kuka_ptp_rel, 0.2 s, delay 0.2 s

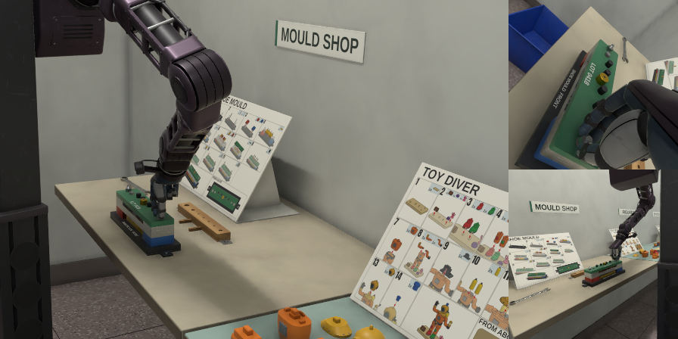R joints -3 65 -65 118 26 -20 -2, 196 -157 88, -1 0 -100, 40 92 0, 7, tips 12 27 104, 20 46 105, 5 47 105, -8 33 51, -17 32 46. Torso joints 852. Base. Camera -674 -1326 594, 68 68 -27, 72 -70 4

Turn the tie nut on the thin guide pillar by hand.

PTP_REL {A1 -11.66, A2 -13.48, A3 12.42, A4 1.77, A5 -13.51, A6 -10.72, A7 14.34}
GRIP(0.0)
SET_ring({ring_x -0.4, ring_y 0.4, ring_z -1.2})
SET_little({little_x -0.3, little_y 1.0, little_z -1.2})
SET_torso({t1 1.0})
